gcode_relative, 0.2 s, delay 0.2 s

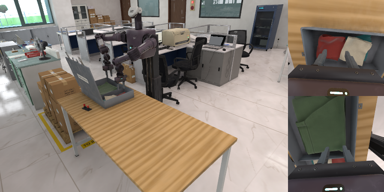R 344 -202 991, 0 1 -100, -100 0 0, 40. L 360 37 924, 5 0 -100, 100 0 5, 55. Base. Camera 1251 1528 1674, -56 -70 -44, -77 64 -5

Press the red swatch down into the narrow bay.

T2 G91 G1 X-4.6 Y4.3 Z-17.0 A0.1 B0.5 C-0.1 S55.3
